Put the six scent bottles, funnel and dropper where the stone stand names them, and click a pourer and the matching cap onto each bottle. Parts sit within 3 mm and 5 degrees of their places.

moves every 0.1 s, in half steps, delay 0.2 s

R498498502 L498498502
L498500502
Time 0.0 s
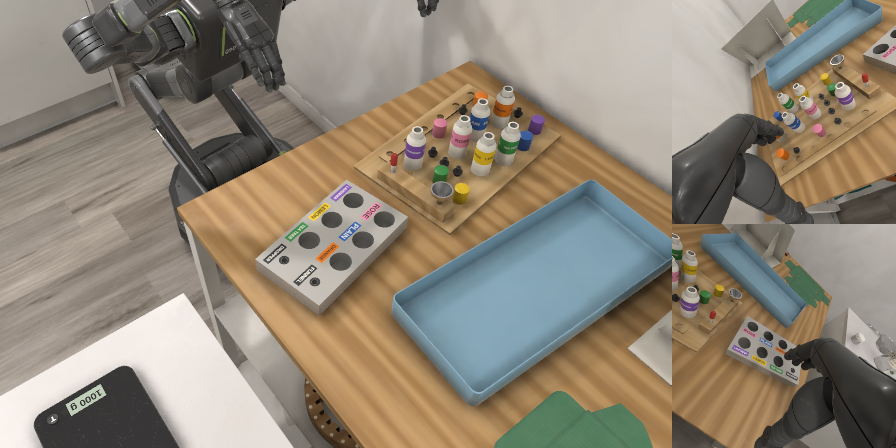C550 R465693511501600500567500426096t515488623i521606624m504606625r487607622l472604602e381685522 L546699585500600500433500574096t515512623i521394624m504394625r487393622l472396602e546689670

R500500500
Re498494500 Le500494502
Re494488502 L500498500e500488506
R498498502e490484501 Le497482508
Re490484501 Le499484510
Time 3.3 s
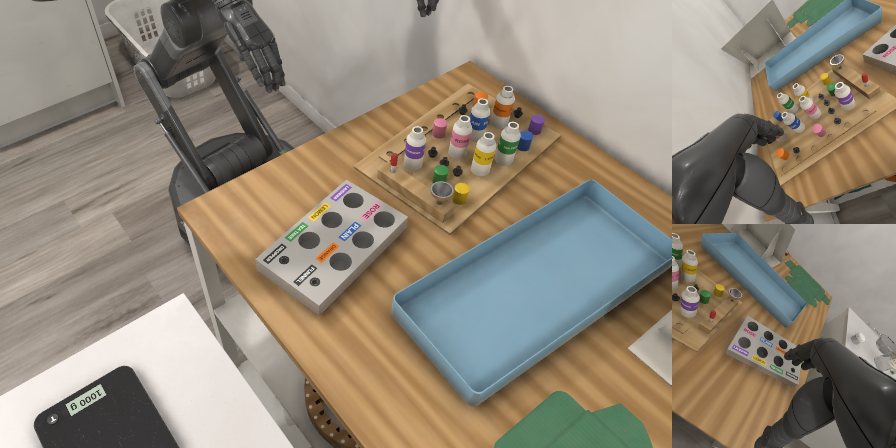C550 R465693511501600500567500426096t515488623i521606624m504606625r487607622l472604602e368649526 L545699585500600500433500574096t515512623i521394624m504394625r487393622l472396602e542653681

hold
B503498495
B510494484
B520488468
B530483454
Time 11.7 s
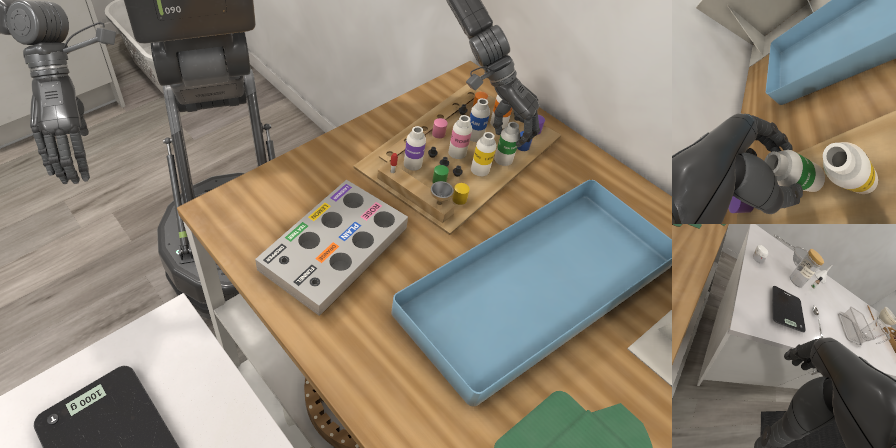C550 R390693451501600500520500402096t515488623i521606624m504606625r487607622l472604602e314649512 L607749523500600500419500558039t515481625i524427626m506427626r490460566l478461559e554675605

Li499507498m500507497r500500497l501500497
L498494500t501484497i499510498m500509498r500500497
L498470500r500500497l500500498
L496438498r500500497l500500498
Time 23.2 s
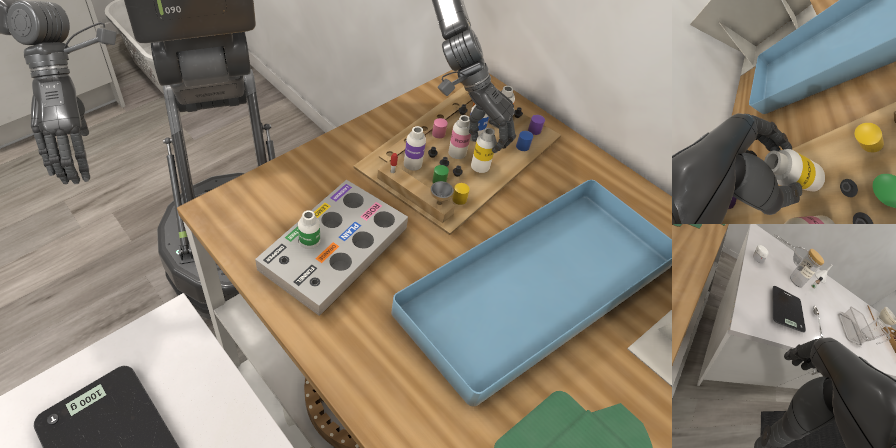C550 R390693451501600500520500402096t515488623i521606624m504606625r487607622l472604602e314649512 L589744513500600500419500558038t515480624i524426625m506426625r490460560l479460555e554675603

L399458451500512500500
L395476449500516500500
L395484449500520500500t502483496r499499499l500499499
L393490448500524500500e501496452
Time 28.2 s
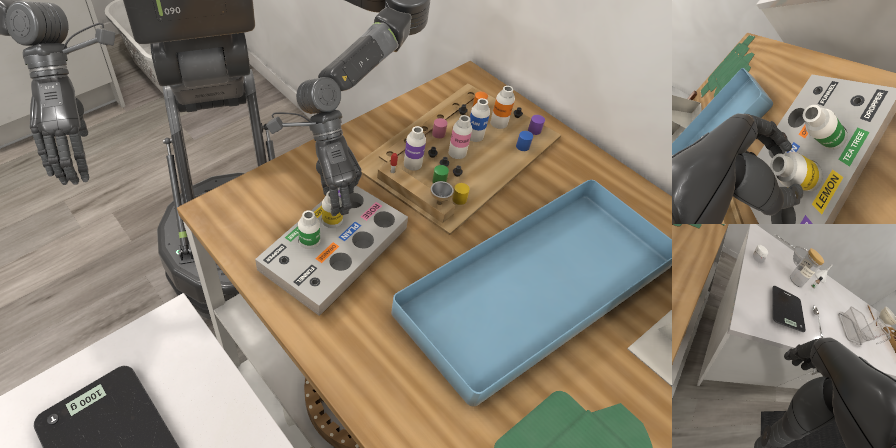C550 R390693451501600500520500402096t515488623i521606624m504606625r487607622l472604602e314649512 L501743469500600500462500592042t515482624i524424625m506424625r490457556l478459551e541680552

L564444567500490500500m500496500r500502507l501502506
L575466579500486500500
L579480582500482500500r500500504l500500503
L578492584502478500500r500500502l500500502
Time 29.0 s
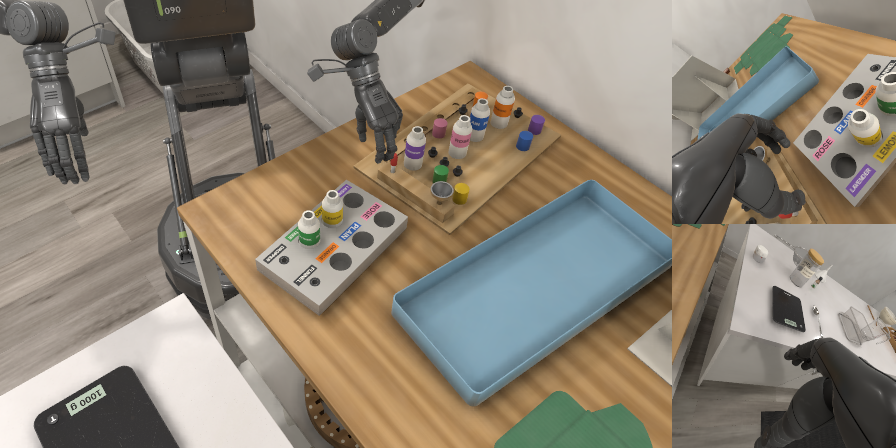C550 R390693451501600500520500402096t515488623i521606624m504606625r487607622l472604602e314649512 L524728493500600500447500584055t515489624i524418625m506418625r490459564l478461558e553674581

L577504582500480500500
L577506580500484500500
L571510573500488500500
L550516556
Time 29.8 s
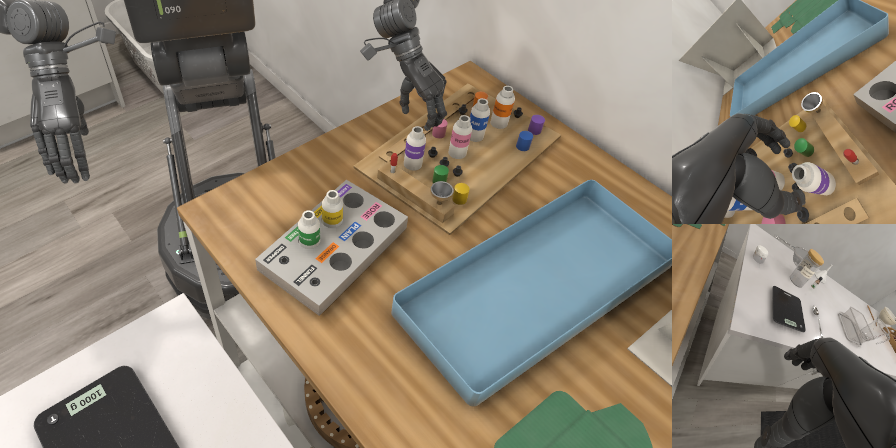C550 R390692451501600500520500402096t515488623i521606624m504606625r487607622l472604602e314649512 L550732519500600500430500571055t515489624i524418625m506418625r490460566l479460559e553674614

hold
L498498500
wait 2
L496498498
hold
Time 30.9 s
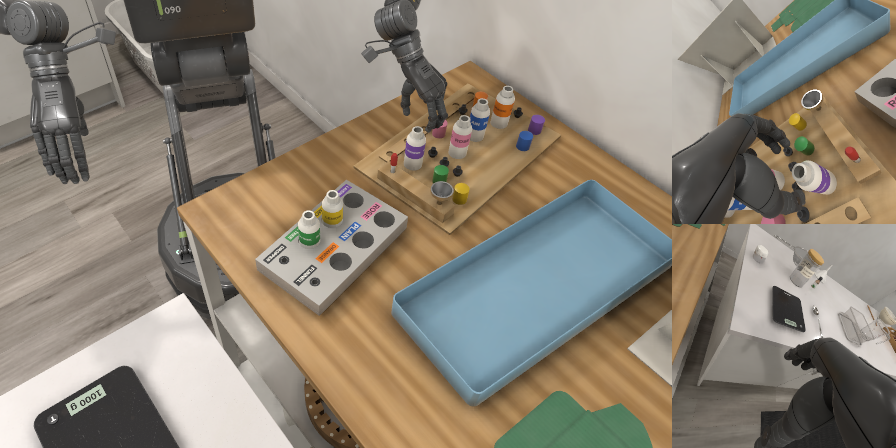C550 R390693451501600500520500402096t515488623i521606624m504606625r487607622l472604602e314649512 L550733519500600500430500571055t515489624i524418625m506418625r490460566l479460559e553674614

L498560500
L498554500
L498542500t500497500i500503500m500503500
L498528502t500491500i500508500m500508500
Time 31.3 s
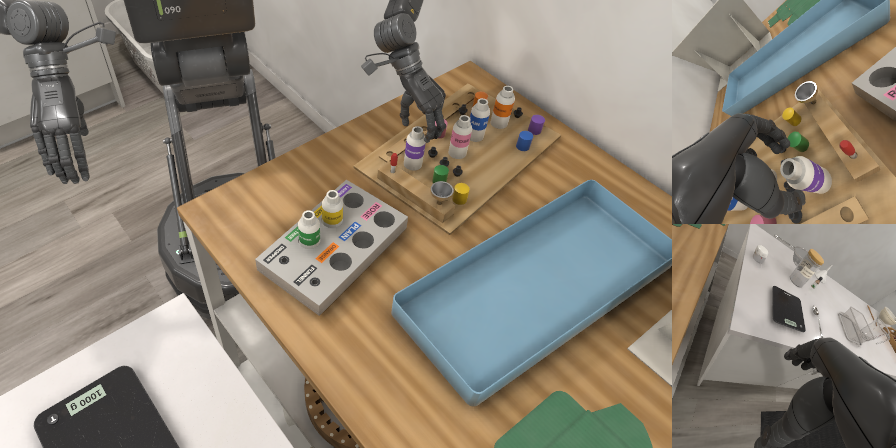C550 R390693451501600500520500402096t515488623i521606624m504606625r487607622l472604602e314649512 L550742519500600500430500571055t515489624i524418625m506418625r490460566l479460559e553675612

L498516500t500488500i500512500m500512500
Lt500489500i500510500m500511500
L498500500t500497500i500501500m500501500
L498500502t501490498i499502499m500501499r500499498l500500498
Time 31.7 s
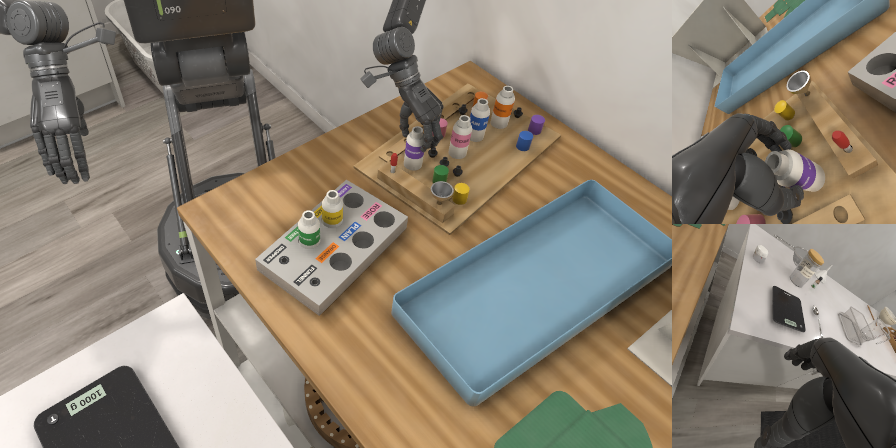C550 R390693451501600500520500402096t515488623i521606624m504606625r487607622l472604602e314649512 L550749519500600500430500571042t515482625i524425625m506425625r490460566l479460559e553675610

Lt501483496i499505498m500504497r500500497
Li499507498m500506497r500500497l501500497
L500496500t501483497i499511499m500509498r500500497
L498472500i499511499r500500497l501499498
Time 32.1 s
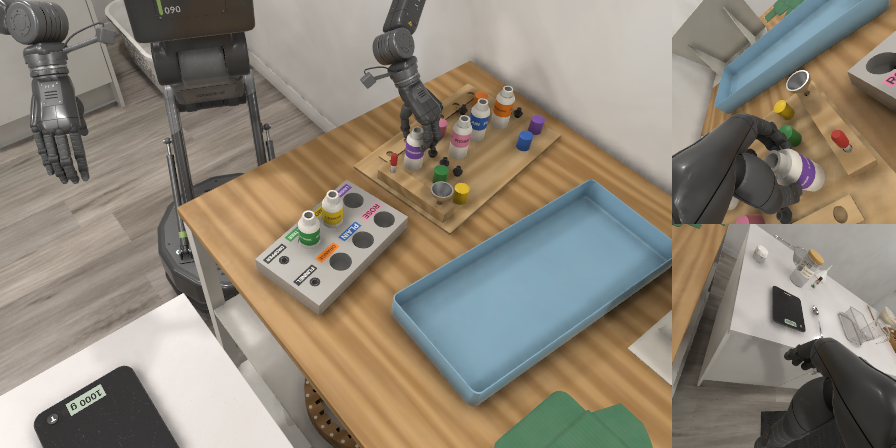C550 R390693451501600500520500402096t515488623i521606624m504606625r487607622l472604602e314649512 L550749519500600500430500571039t515479624i524425625m506426625r490460564l479460558e553675610

L498444498r500500497l500500498
L492412493t502483496r500500497l500500498
L485394487
L470390472500504498500i499509498r500499497l500499498
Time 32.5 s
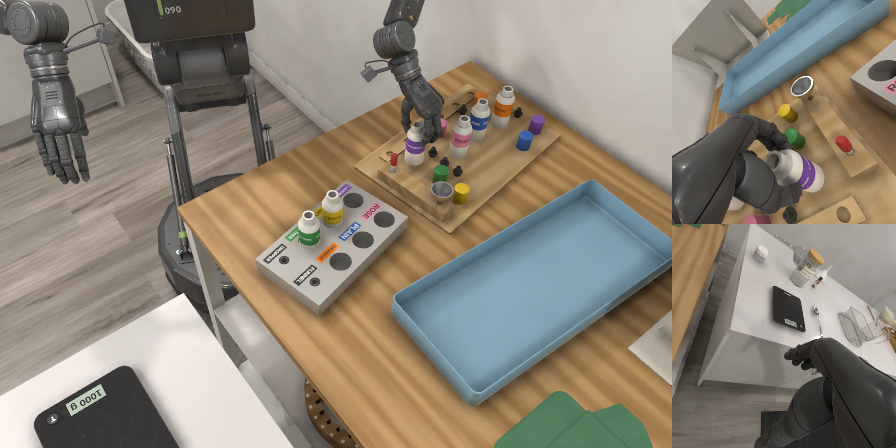C550 R390693451501600500520500402096t515488623i521606624m504606625r487607622l472604602e314649512 L550743519500600500430500571038t515480625i524427626m506427625r490460560l479460555e553675611

L453402457500506498500
L436434439502512500500
L423466426502516500500r499499499l500499498e511494407
L417500420500520500500e503492398
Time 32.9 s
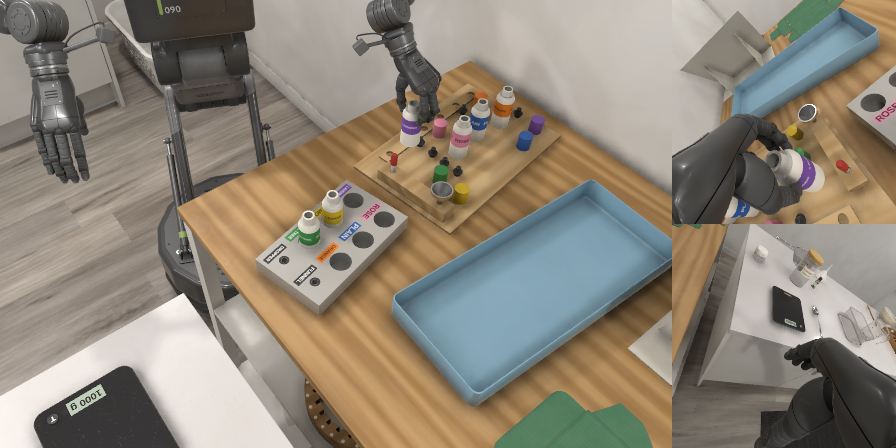C550 R390692451501600500520500402096t515488623i521606624m504606625r487607622l472604602e314649512 L544724513501600500432501573038t515480624i524427626m506427625r490459557l479459553e554674608

L415520420500522500500e495494395
L415534422500522500500r500499499e491502399
L417540422500520500500e487506401
L423546428498514500500
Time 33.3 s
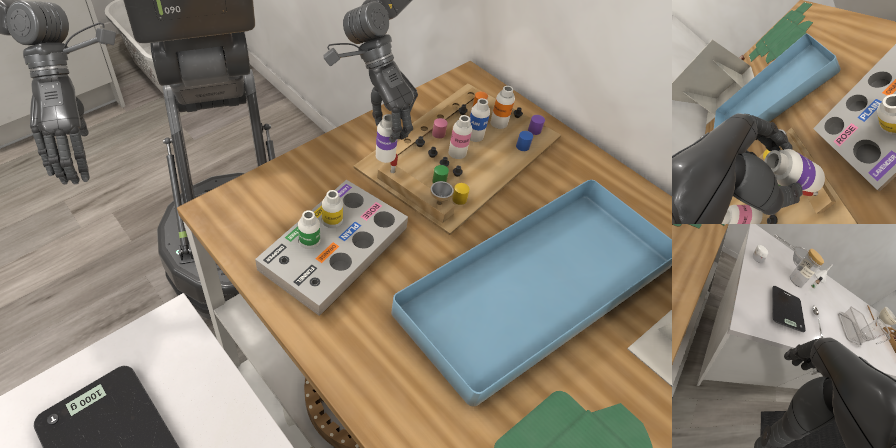C550 R390693451501600500520500402096t515488623i521606624m504606625r487607622l472604602e314649512 L528724498500600501442500582038t515480624i524427626m506427625r490458557l478458551e554673589

L430548435498510500500
L453548457
L475546480
L494530498
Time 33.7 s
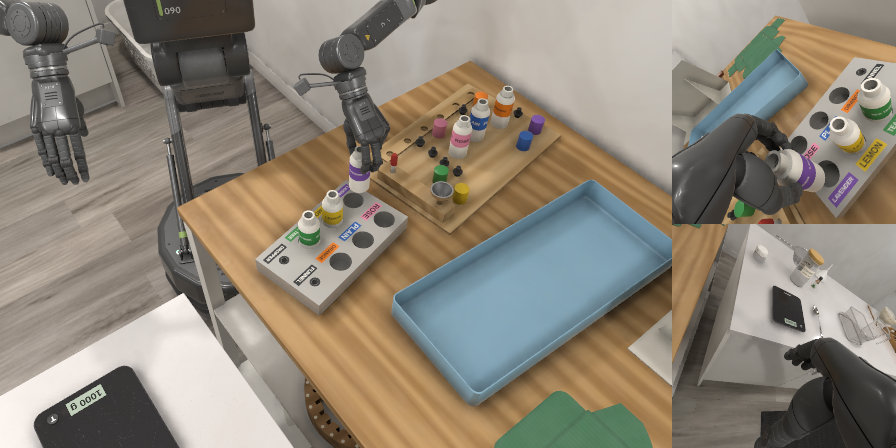C550 R390693451501600500520500402096t515488623i521606624m504606625r487607622l472604602e314649512 L514734484500600501450500587038t515480624i524427626m506427625r490458556l478458551e551675570

hold
hold
hold
hold
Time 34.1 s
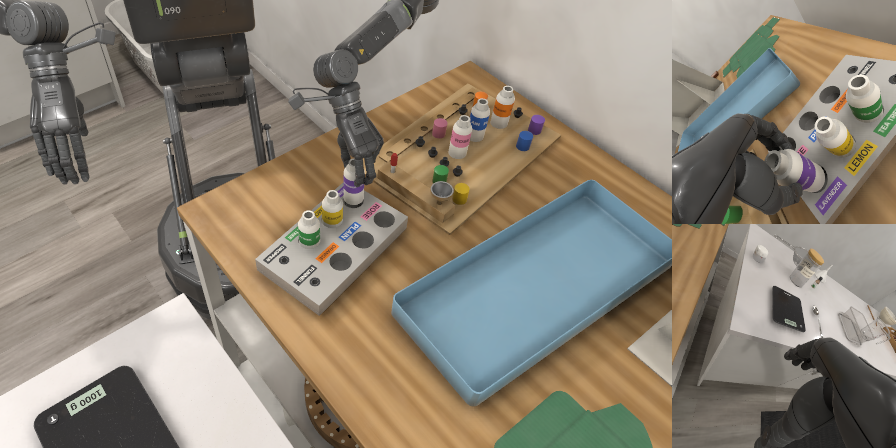C550 R390693451501600500520500402096t515488623i521606624m504606625r487607622l472604602e314649512 L513739483500600500450500587038t515480624i524427626m506427625r490458556l478458551e549678566

hold
hold
L500496504
hold
hold
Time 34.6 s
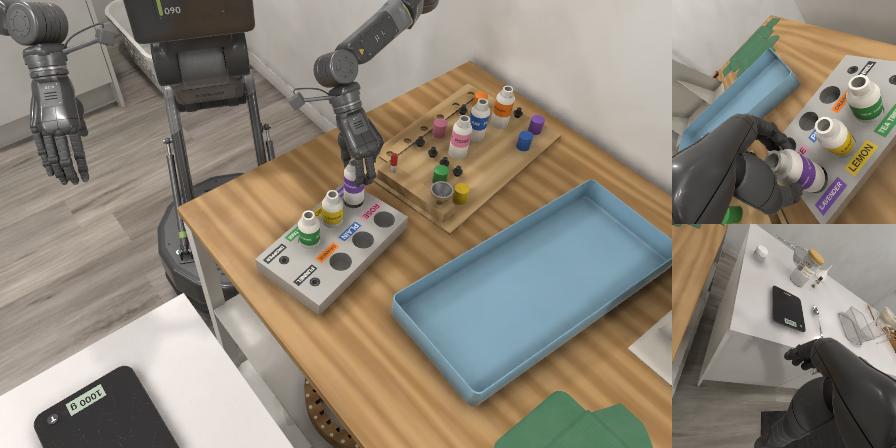C550 R390693451501600500520500402096t515488623i521606624m504606625r487607622l472604602e314649512 L513739483500600500450500587038t515480624i524427626m506427625r490458556l478458551e549678566

hold
L500500500498500502500
L500504500
L500510502498500502500
L500514504
L500526504
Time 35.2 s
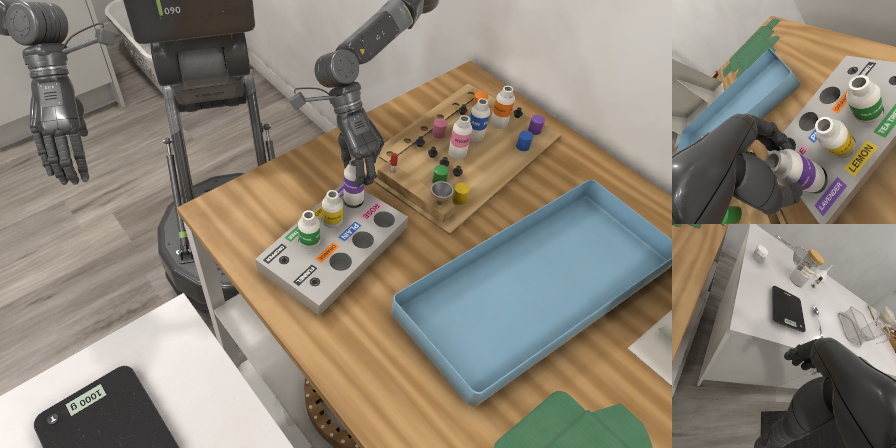C550 R390693451501600500520500402096t515488623i521606624m504606625r487607622l472604602e314649512 L513739483499600499450500587038t515480624i524427626m506427625r490458556l478458551e549678567

L500532502
L498534502
L498528502
L498516502
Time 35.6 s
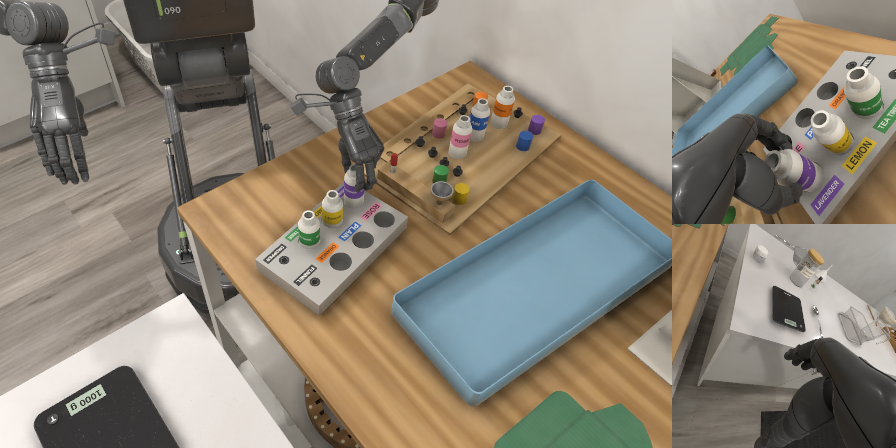C550 R390693451501600500520500402096t515488623i521606624m504606625r487607622l472604602e314649512 L513744483499600499450500587038t515480624i524427626m506427625r490458556l478458551e549680566

hold
L500498502
hold
hold
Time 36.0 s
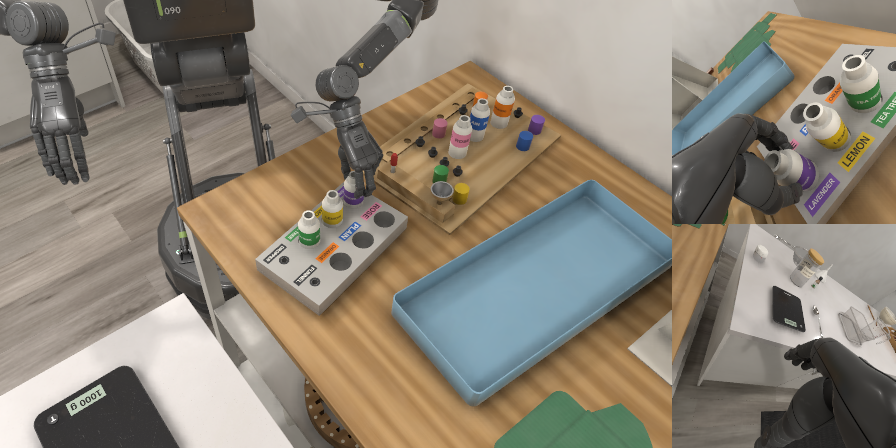C550 R390693451501600500520500402096t515488623i521606624m504606625r487607622l472604602e314649512 L513748483499600499450501587038t515480624i524427626m506427625r490458556l478458551e549682566

hold
L500496502t501487498i499507499m500506499r500499500
L500494502t500496500i500502500m500502500
Lt500501500i500499500m500499500r500501500
L498490500t500501500i500499500m500499500r500501500
L500468502t500501500i500498500m500498500e502482502
L506442506t500499500i500500499m500500499
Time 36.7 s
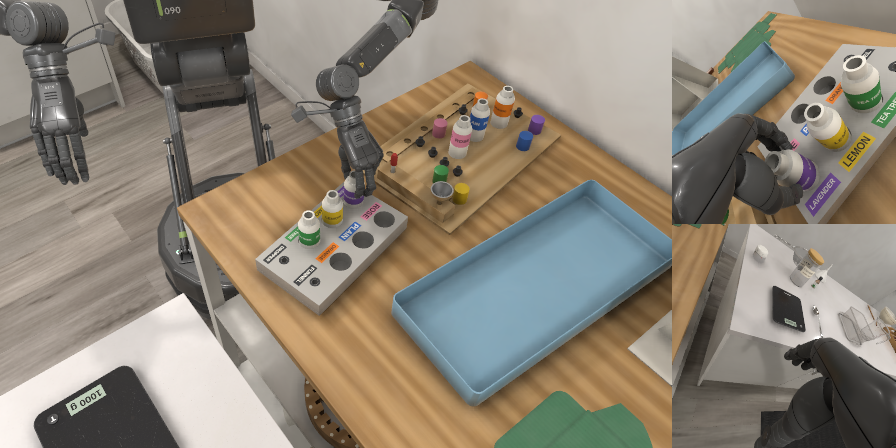C550 R390693451501600500520500402096t515488623i521606624m504606625r487607622l472604602e314649512 L513748483499600499450500587041t515482625i524426626m506426625r490458556l478458551e549681566

L534432528t500502500i500497500m500497500
L563440552500496500500t500507500i500493500m500493500r500500503l500501503
L587454570500492500500r500501504
L597466575500490500500r500503505l501502506
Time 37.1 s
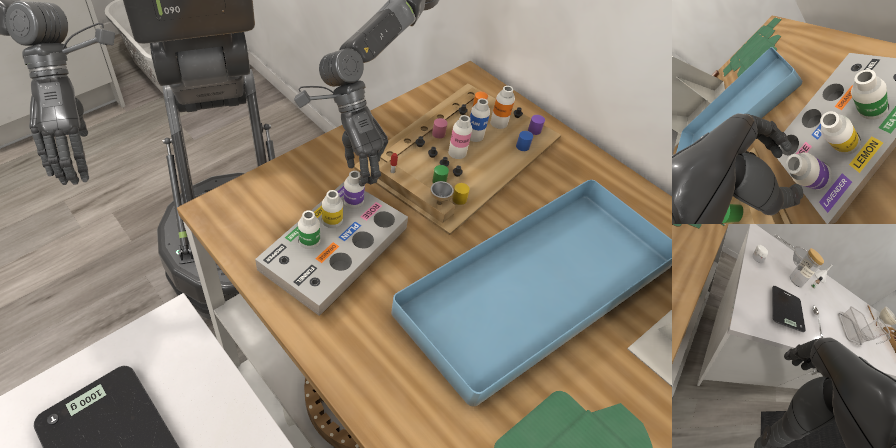C550 R389693451501600500520500402096t515488623i521606624m504606625r487607622l472604602e314649512 L517738486499600499450501587044t515483625i524423625m506424625r490458556l478458551e550678569

L599476577502488500500t500501500r500501506
L599480577502484500500l500500503
L599482577500480500500r500499503l500500502
L599484577500478500500r500500502l500500502
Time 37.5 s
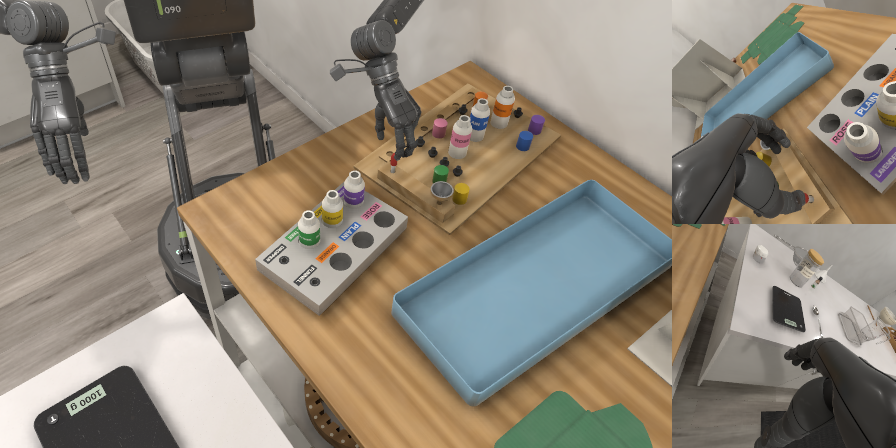C550 R390693451501600500520500402096t515488623i521606624m504606625r487607622l472604602e314649512 L535732500499600499444500583056t515489625i524418626m506418625r490460563l479461557e554675590

L599486577502478500500
L597486577502478498500
L597488577500476498500e485500575
L599488575500474498500e483502569
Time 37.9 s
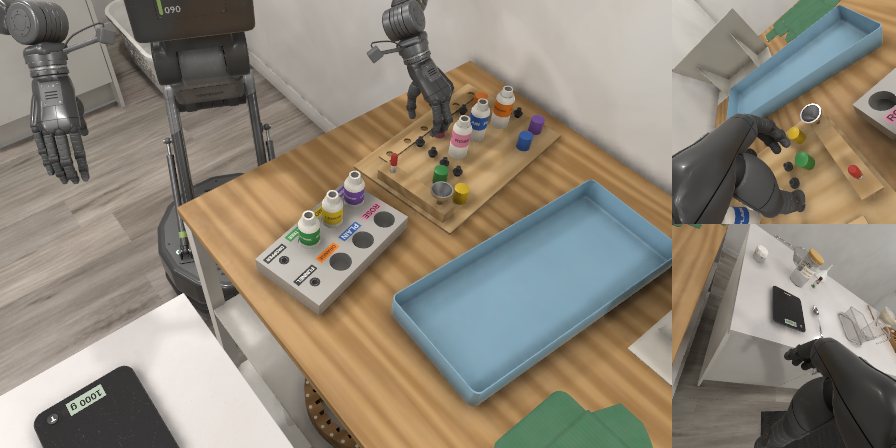C550 R390693451501600500520500402096t515488623i521606624m504606625r487607622l472604602e314649512 L555729515499600499433500574055t515489625i524418626m506418625r490460566l479460559e553674609

L599488575500476500500e482508561
L599488575502478500500
L597492577502478500500
L597492575502480498500
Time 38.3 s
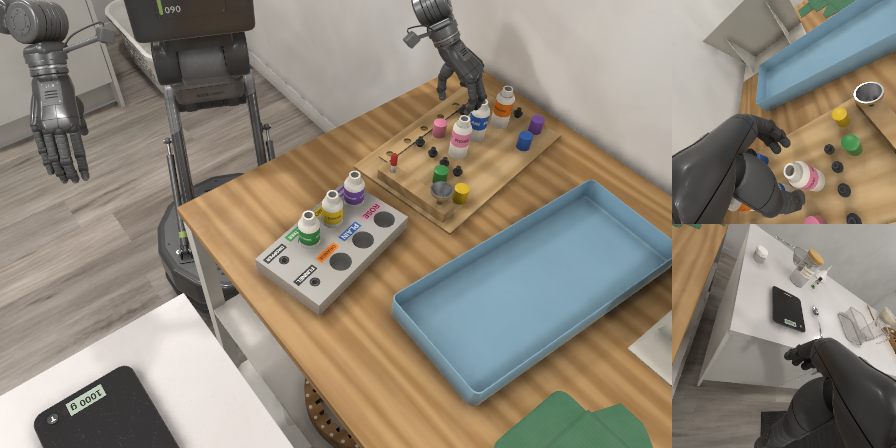C550 R390692451501600500520500402096t515488623i521606624m504606625r487607622l472604602e314649512 L574728529500600499422500562055t515488625i524418626m506418625r490460566l479460559e550674623

L599494577500482498500
L599496575500486498500
L597504575500488500500e491504519
L589512568500492500500e493506514
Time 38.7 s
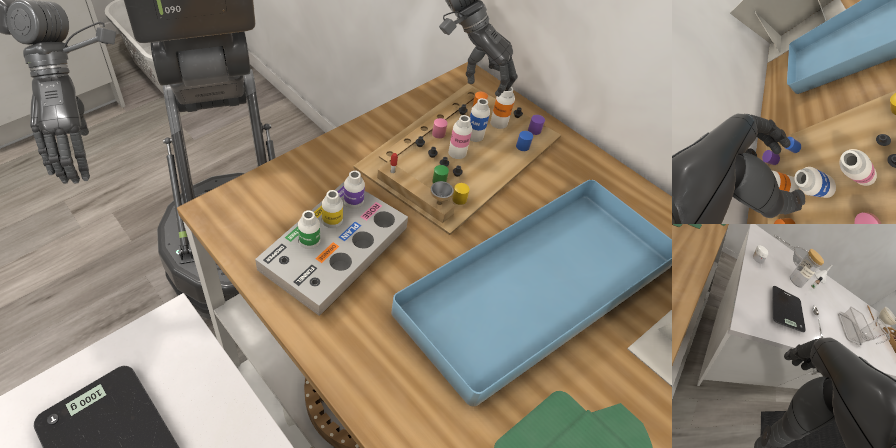C550 R390693451501600500520500402096t515488623i521606624m504606625r487607622l472604602e314649512 L593727544500600500414500552055t515488625i524418626m506418625r490460566l479460559e547674631

L565524551
L538532529
L511524509
hold
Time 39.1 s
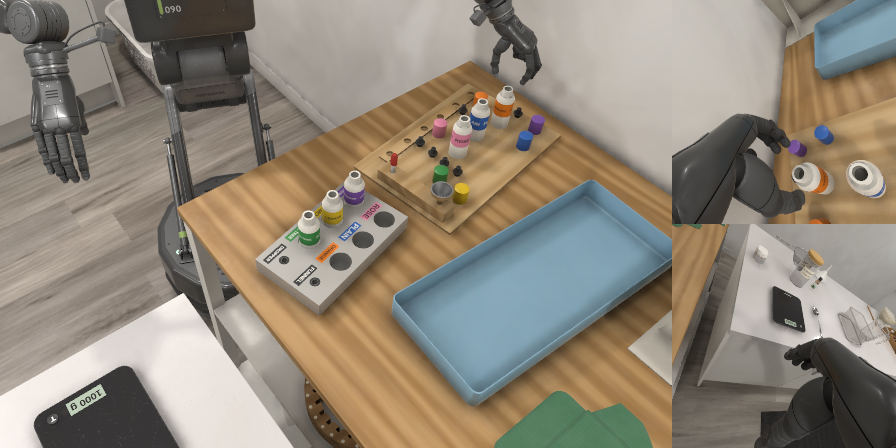C550 R390692451501600500520500402096t515488623i521606624m504606625r487607622l472604602e314649512 L609730556499600500412499548055t515488625i524418626m506418625r490460566l479460559e545675634

hold
L498498500
hold
L498508500
L498526498
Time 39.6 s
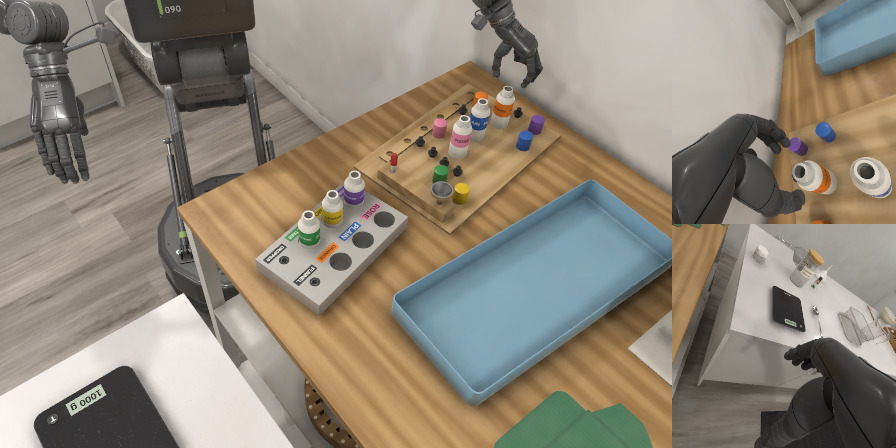C550 R390693451501600500520500402096t515488623i521606624m504606625r487607622l472604602e314649512 L610733557500600500412500548055t515488625i524418626m506418625r490460566l479460559e545675634

L498546498
L498560498
L498558498500500498500
L498548498
